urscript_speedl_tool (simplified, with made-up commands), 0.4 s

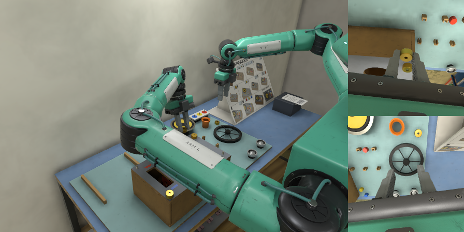R 221 518 1043, 0 100 -1, 62 1 78, 42. L 40 565 854, 20 94 -27, 81 0 59, 23. Base. Camera 716, 0 51 86, 100 0 0

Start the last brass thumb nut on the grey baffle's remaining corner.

right: speedl(in_tool([0.015, 0.014, 0.040, -0.02, 0.00, -0.73]), a=5)
right: rq_move(157)
left: speedl(in_tool([-0.075, -0.154, -0.077, -0.24, 0.00, -0.65]), a=5)
left: rq_move(255)
set_base([0.000, 0.000, 0.000])
